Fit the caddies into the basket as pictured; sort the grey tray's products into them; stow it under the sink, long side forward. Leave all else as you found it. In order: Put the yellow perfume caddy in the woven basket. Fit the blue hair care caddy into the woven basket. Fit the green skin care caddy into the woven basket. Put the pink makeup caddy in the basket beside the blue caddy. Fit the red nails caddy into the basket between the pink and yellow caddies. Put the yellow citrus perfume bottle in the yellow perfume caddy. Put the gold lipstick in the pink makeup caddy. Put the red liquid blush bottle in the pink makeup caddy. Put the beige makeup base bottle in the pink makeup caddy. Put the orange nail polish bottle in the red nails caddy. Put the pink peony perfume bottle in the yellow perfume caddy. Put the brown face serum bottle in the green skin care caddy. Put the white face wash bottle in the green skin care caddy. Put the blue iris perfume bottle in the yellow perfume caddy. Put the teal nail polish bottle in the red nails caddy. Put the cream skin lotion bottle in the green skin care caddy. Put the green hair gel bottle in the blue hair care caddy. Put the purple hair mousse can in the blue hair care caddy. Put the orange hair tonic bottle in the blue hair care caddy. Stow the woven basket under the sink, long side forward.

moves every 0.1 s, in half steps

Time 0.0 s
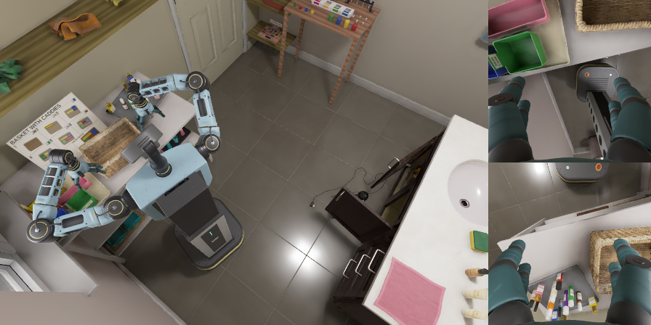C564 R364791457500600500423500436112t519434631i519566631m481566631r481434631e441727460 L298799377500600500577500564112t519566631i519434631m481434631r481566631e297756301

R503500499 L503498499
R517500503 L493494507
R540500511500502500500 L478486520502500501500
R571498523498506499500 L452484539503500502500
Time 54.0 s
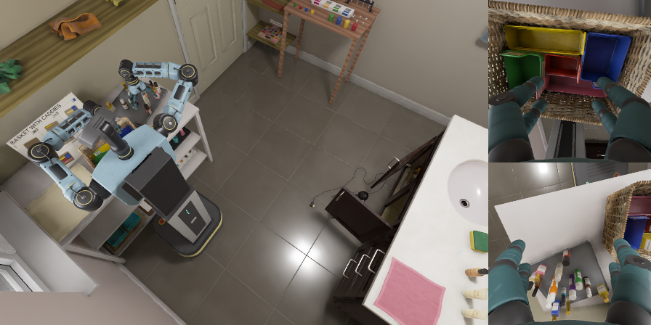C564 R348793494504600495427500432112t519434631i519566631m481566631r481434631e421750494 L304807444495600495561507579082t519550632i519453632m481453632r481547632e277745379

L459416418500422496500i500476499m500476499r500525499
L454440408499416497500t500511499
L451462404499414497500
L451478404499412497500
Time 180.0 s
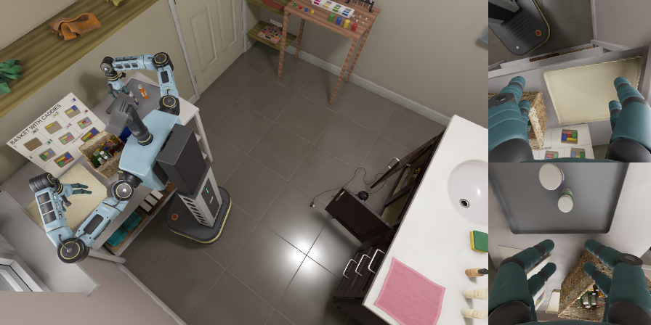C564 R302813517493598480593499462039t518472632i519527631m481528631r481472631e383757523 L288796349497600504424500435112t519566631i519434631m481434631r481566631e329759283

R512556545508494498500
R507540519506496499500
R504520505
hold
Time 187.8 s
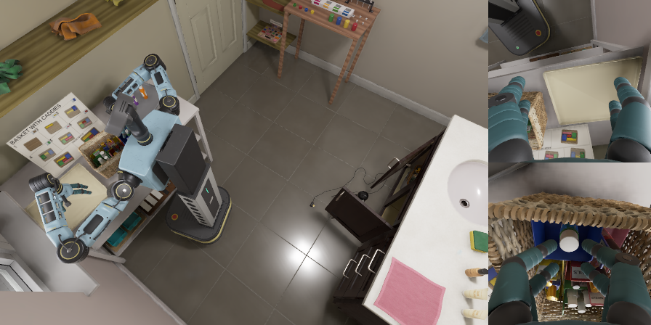C564 R311826462488598486576500435033t518476631i519524631m481524631r481476631e373755520 L288796349497600504424500435112t519566631i519434631m481434631r481566631e329759283

R498404522
R496420556501500498500
R492448589r500499500
R488476615e547506515
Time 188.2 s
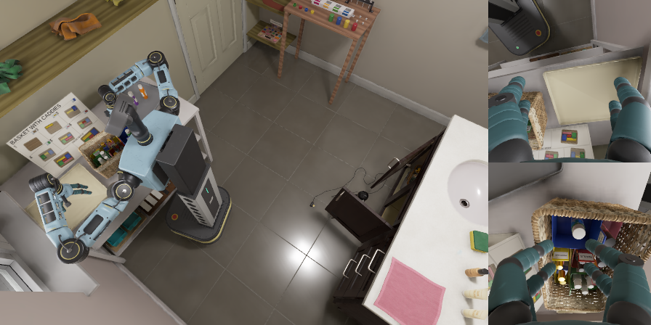C564 R309812470489598486576500436041t518472631i519528631m481529631r481472631e379752521 L288796348497600504424500435112t519566631i519434631m481434631r481566631e329759283

R486492625e544508513
R487498628e534510509
R487500628e526510507
R488500626e518508504
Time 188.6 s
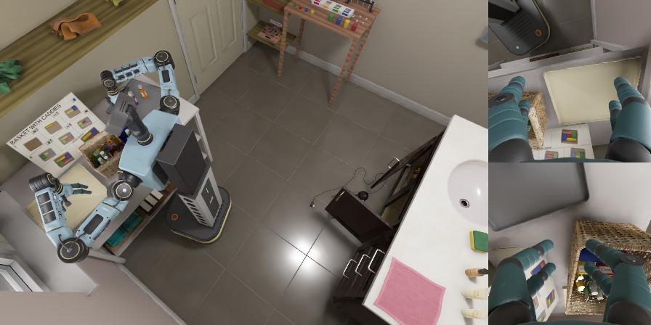C564 R307811493489598486577499436041t518472631i519529631m481529631r481472631e386754523 L288796349497600504424500435112t519566631i519434631m481434631r481566631e329759283

R486500625e506504501
R487500628
R485500627
R486506625
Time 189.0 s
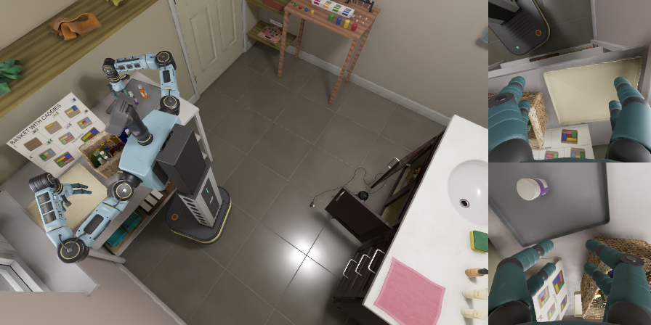C564 R304811515489598485576499436041t518472631i519529631m481529631r481472631e387755523 L288796349497600504424500435112t519566631i519434631m481434631r481566631e329759283

R487512616
R490528588
R495540553
R499534525
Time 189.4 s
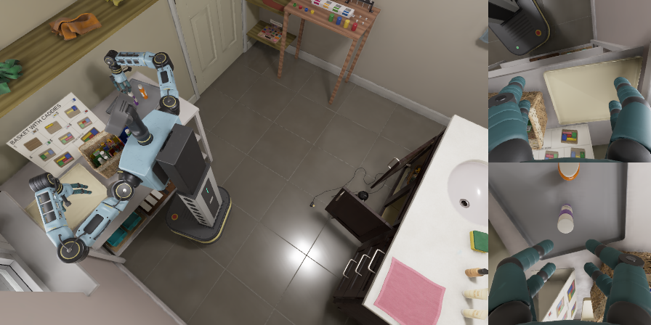C564 R302815532489598485576499436041t518471631i519529631m481529631r481472631e383757523 L288796349497600504424500435112t519566631i519434631m481434631r481566631e329759283

hold
hold
hold
hold
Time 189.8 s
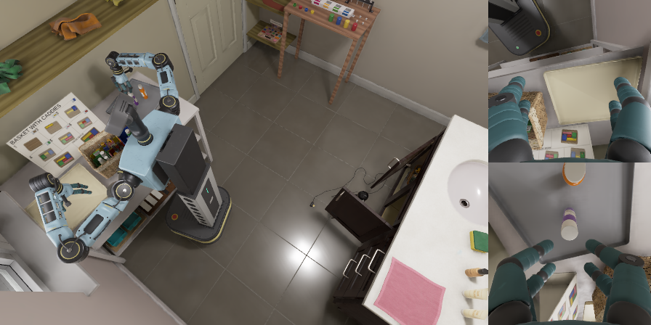C564 R302817533489598486576500435041t518471631i519529631m481529631r481472631e382757523 L288796349497600504424500435112t519566631i519434631m481434631r481566631e329759283

R503518499
R503538499
R503550499
R501548498t500506500i500494500m500494500r500506500
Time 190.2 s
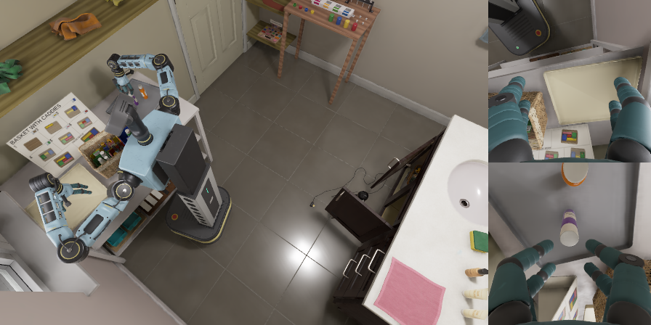C564 R302822533489598486576500436041t518471631i519529631m481529631r481472631e382759523 L288796349497600504424500435112t519566631i519434631m481434631r481566631e329759283

R501534498t500512500i500488500m500488500r500512500
R503518499t500512500i500488500m500488500
Rt500502499i500496499m500496499r500504499
R503500499t500505498i500490497m500491497r500509497
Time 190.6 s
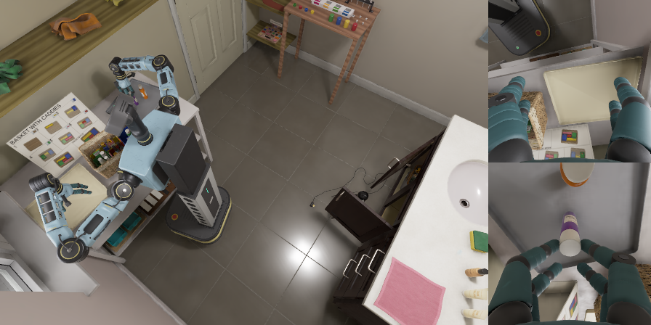C564 R302827533489598486576500435024t518481631i519521631m481518631r481482631e382760523 L288796349497600504424500435112t519566631i519434631m481434631r481566631e329759283

Rt500510496i500483493m500486494r500514494
Rt500513496i500481493m500484494r500516494
Rt500513496i500481493m500488495r500512495
R503496499t500513496
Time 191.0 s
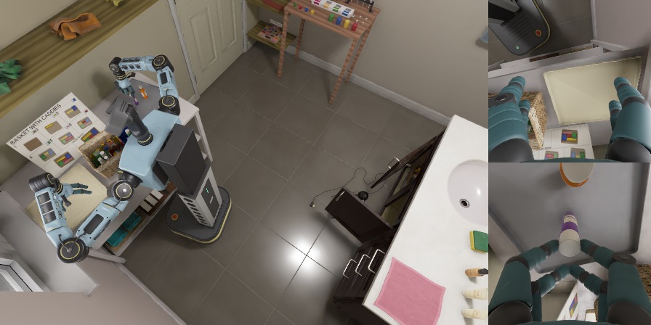C564 R302827533489598486576500435021t518481630i519519631m481506626r481494626e382761523 L288796349497600504424500435112t519566631i519434631m481434631r481566631e329759283

R503486499
R503470499r500505498
R501442498
R503414495e508470498
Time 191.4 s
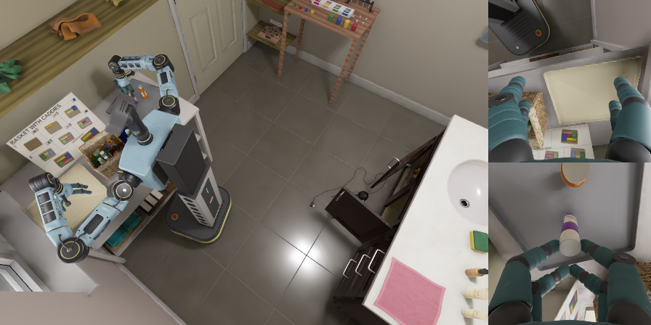C564 R302823533489598486576500435021t518482630i519519631m481506626r481494626e382759523 L288796349497600504424500435112t519566631i519434631m481434631r481566631e329759283

R509390485499490502500
R521380470500478500500
R533386450500466500500
R545398431500456500500
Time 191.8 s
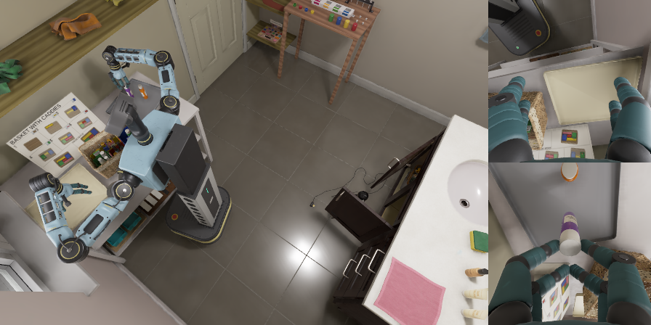C564 R305803529489598486583501444021t518482630i519519631m481506626r481494626e386754523 L288796349497600504424500435112t519566631i519434631m481434631r481566631e329759283

R554418413500448500500
R559436400498442499500
R559454389499438497500
R556470382499436497500
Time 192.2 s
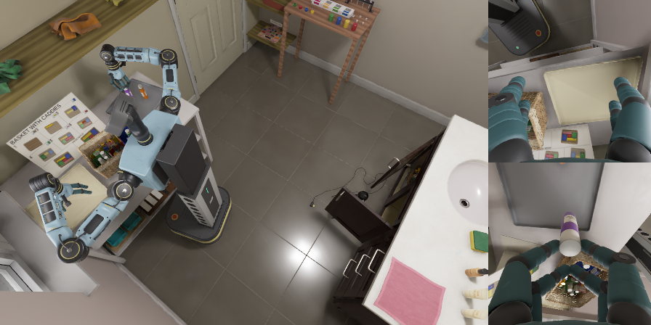C564 R314791512494598483597501474021t518482630i519519631m481506626r481494626e392752524 L288796349497600504424500435112t519566631i519434631m481434631r481566631e329759283

R546482376498434499500e501488498
R533492370497432498500i500480492
R509496367497434498500
R488500368498434499500
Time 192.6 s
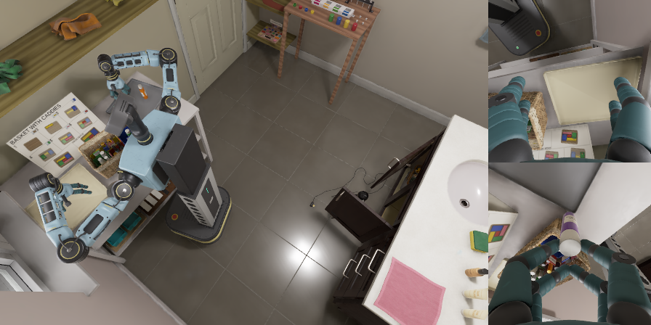C564 R320788490502599483599501514021t518482630i519519631m481506626r481494626e390750523 L288796349497600504424500435112t519566631i519434631m481434631r481566631e329759283

R461500373498438499500
R444504381498440499500e390466458
R437528400498446499500e394482455
R445556421497454501500e410500459
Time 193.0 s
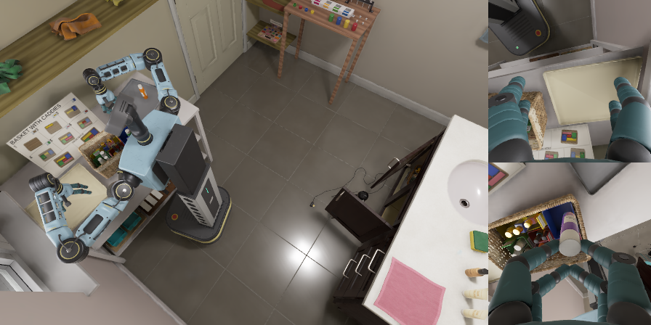C564 R312790470509598485587499549021t518482630i519519631m481506626r481494626e372744517 L288796349497600504424500435112t519566631i519434631m481434631r481566631e329759283

R466572453497464501500
R486570477499476502500
R499548494499486502500
hold
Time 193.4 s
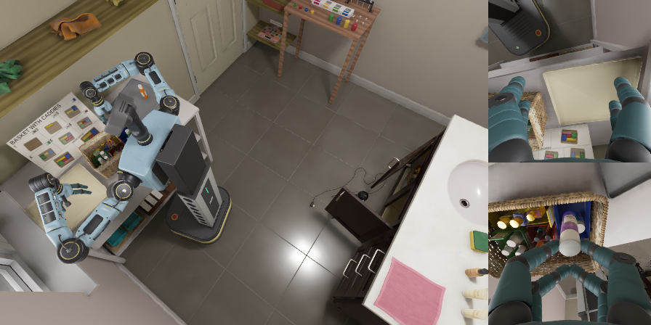C564 R307801464512598486578499563021t518482630i519519631m481506626r481494626e364748514 L288796349497600504424500435112t519566631i519434631m481434631r481566631e329759283

hold
hold
hold
R504516500499500502500
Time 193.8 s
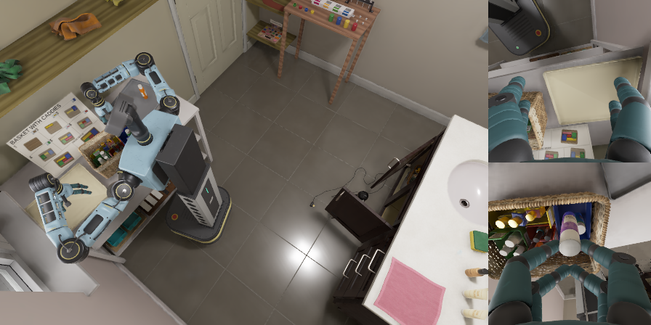C564 R307802464512598486577500564021t518482630i519519631m481506626r481494626e364748514 L288796349497600504424500435112t519566631i519434631m481434631r481566631e329759283

R506534499
R506560499
R504578500
R504584500
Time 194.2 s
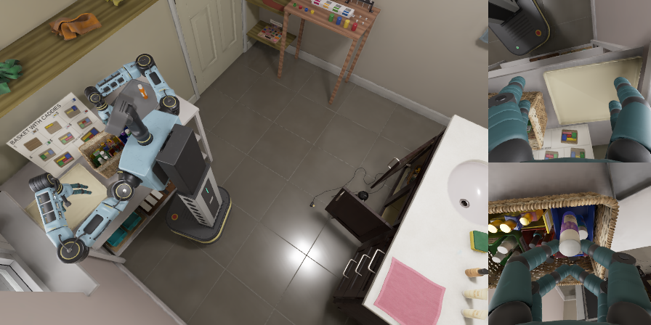C564 R307811463511598486577500564021t518482630i519519631m481506626r481494626e364752515 L288796349497600504424500435112t519566631i519434631m481434631r481566631e329759283

R503578499
R503562499
R502546501t500509497i500484494m500496498r500504498
R503526502t500503499i500495498m500499499r500501499
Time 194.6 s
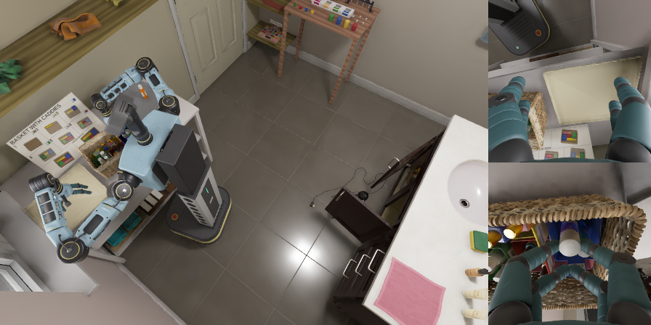C564 R307824463511598486577500564021t518482630i519519631m481506626r481494626e363757515 L288796349497600504424500435112t519566631i519434631m481434631r481566631e329759283

Rt500499500i500501500m500501500r500499500
Rt500497500i500503500m500503500r500497500
Rt500495500i500505500m500505501r500495501
Rt500494500i500506500m500511503r500488503
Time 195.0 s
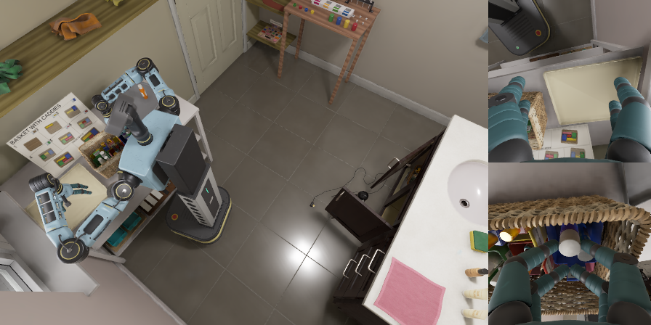C564 R308825463511598486577501564028t518479631i519523631m481509627r481491627e363757515 L288796349497600504424500435112t519566631i519434631m481434631r481566631e329759283

Ri500503500m500513503r500487503
Rt500499500m500512503r500489503
Ri500499500m500508502r500492502
hold
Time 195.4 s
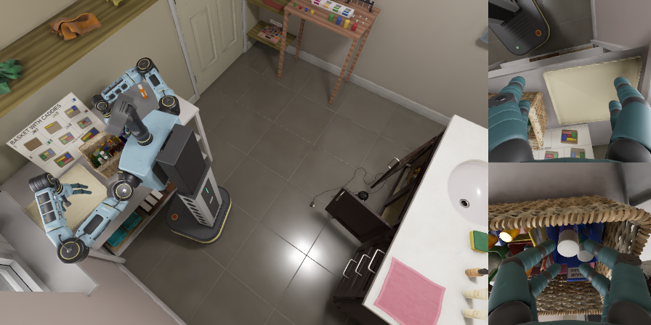C564 R308825463511598486577501564034t518475631i519526631m481522630r481478630e363757515 L288796349497600504424500435112t519566631i519434631m481434631r481566631e329759283

Rm500503501r500497501
hold
hold
R503478499
R502454501500502500500t500499500i500501500m500501500r500499500e504478500
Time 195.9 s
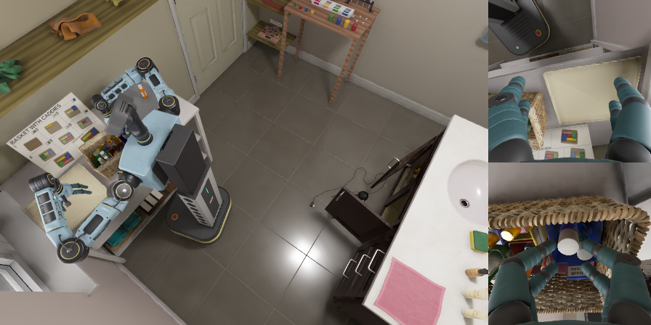C564 R308823463511598486577501564033t518475631i519525631m481525631r481476631e363757515 L288796349497600504424500435112t519566631i519434631m481434631r481566631e329759283

R503424514498508499500e514468504
R506410532498518499500m500501500r500499500
R510428567497526498500
R513456597495532497500
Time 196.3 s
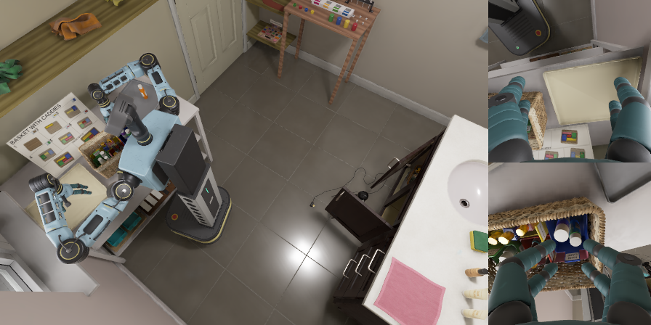C564 R308810471510598483584501555035t518474631i519526631m481525631r481475631e368752517 L288796348497600504424500435112t519566631i519434631m481434631r481566631e329759283

R516484618493538496500
R516494625493542496500
R516500625495546497500
R516500625495548497500
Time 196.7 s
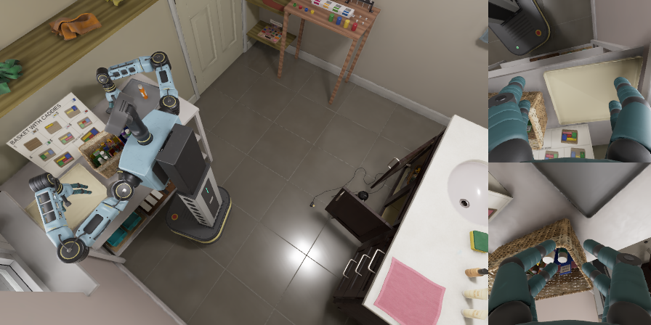C564 R311808493506597476595501531035t518474631i519526631m481526631r481475631e381755522 L288796349497600504424500435112t519566631i519434631m481434631r481566631e329759283

R516500625495548497500
R516500625494548499500
R518502626494548499500e536506506
R518502626494548499500e528502503
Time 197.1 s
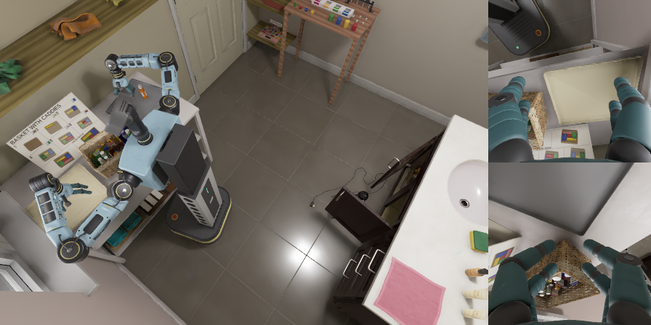C564 R313809515500596471600501501035t518474631i519526631m481526631r481475631e389757524 L288796349497600504424500435112t519566631i519434631m481434631r481566631e329759283

R518500624494546499500
R516500623496544500500
R516504623496538502500
R516512615496534502500
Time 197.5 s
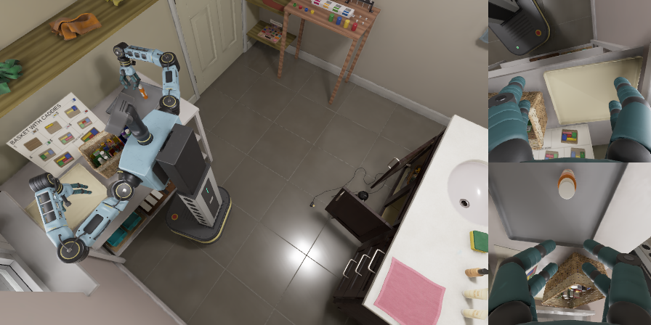C564 R316809537491594467597500475035t518474631i519526631m481526631r481475631e391758524 L288796349497600504424500435112t519566631i519434631m481434631r481566631e329759283

R513528586499526502500
R506538551500518500500
R502532523
hold
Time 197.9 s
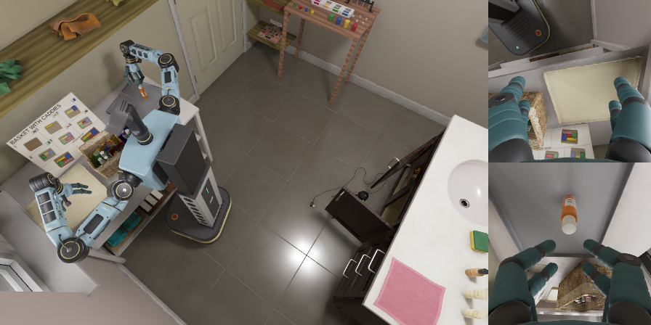C564 R317815547488594467594500465035t518474631i519526631m481526631r481475631e389760524 L288796349497600504424500435112t519566631i519434631m481434631r481566631e329759283

hold
hold
hold
R501518498
R500538496
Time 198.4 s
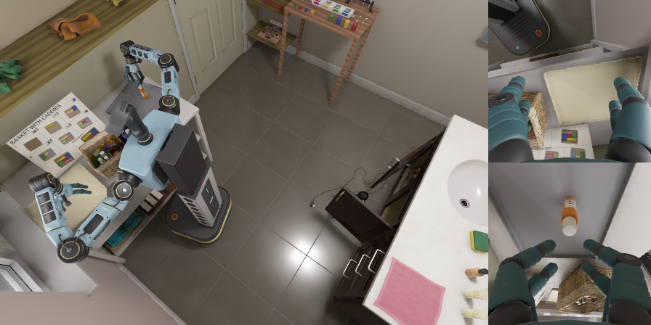C564 R317816547488594468594500465035t518474631i519526631m481526631r481475631e389760524 L288796349497600504424500435112t519566631i519434631m481434631r481566631e329759283

R500552496
R501550498t500505500i500494500m500494500r500506500
R503534499t500511500i500488500m500488500r500512500
R503516499t500511500i500488500m500488500r500512500
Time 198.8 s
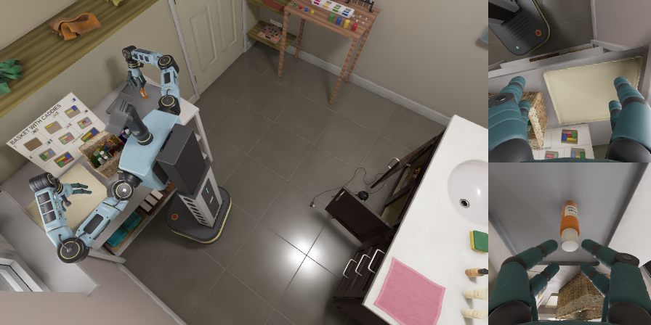C564 R317824546488594468594500465026t518479631i519521631m481521631r481479631e388762524 L288796349497600504424500435112t519566631i519434631m481434631r481566631e329759283

Rt500501500i500498499m500498499r500502499
R501500498t500504498i500492497m500493497r500507497
R501500498t500509496i500485493m500487494r500512494
Rt500512495i500481492m500483493r500517493
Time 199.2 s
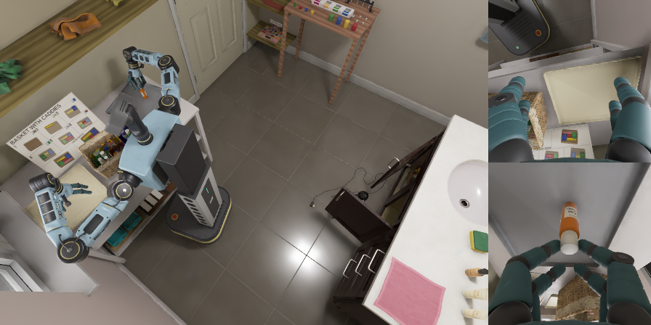C564 R317825546488594468594500465017t518483630i519516630m481511629r481489629e388763524 L288796349497600504424500435112t519566631i519434631m481434631r481566631e329759283

Rt500511496m500488495
R501496498t500512496i500482493m500492497r500508497
R501486498
R501470498
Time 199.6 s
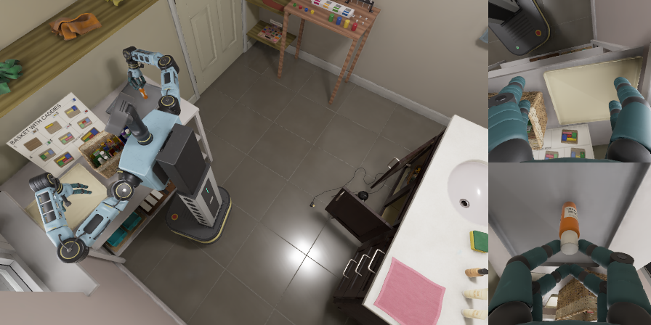C564 R317824546488594468594500465016t518484630i519516630m481506627r481494627e388762524 L288796349497600504424500435112t519566631i519434631m481434631r481566631e329759283

R504442498t500511496
R503414495
R508392486
R513380471e522466499
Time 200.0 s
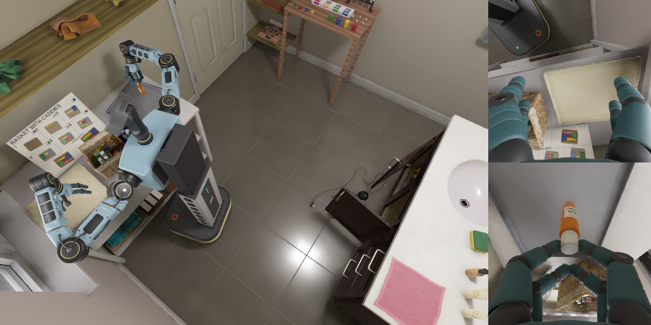C564 R317811546488594468594500465016t518484630i519516630m481506627r481494627e390759524 L288796349497600504424500435112t519566631i519434631m481434631r481566631e329759283

R523384451
R533394428
R540416409498494499500
R545436394498488499500
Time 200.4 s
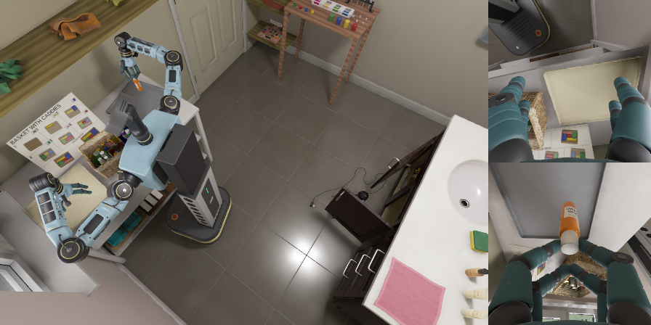C564 R322793535488594469594501466016t518484630i519516630m481506627r481494627e399756525 L288796349497600504424500435112t519566631i519434631m481434631r481566631e329759283

R547456383498482499500
R544472376498478499500
R539484372498474499500
R532492369498470499500
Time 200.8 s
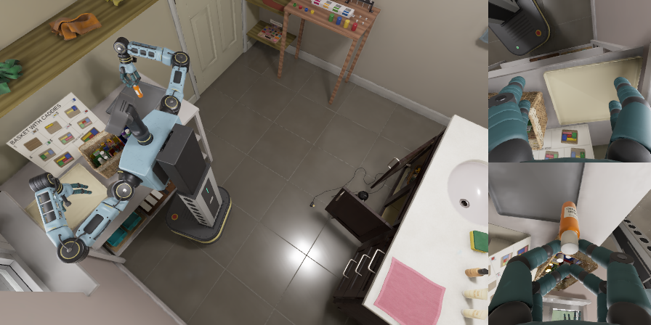C564 R329786514491594468597501477016t518484630i519516630m481506627r481494627e407757524 L288796349497600504424500435112t519566631i519434631m481434631r481566631e329759283

R524498367497468498500
R512500366497466498500
R498500367497466498500e460474501
R483500365498466499500
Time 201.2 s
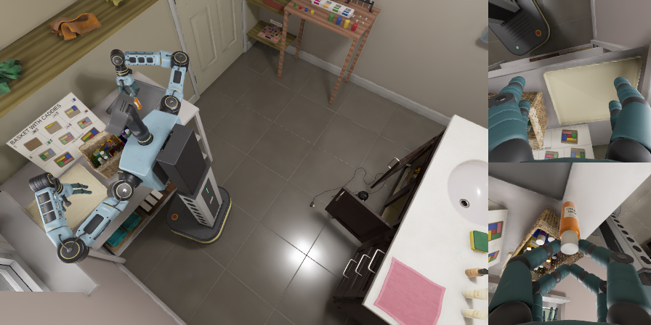C564 R332786491499594467600501497016t518484630i519516630m481506627r481494627e404756524 L288796349497600504424500435112t519566631i519434631m481434631r481566631e329759283

R469500368498468499500
R457500372497468501500
R445500376497470501500
R439504382497472501500
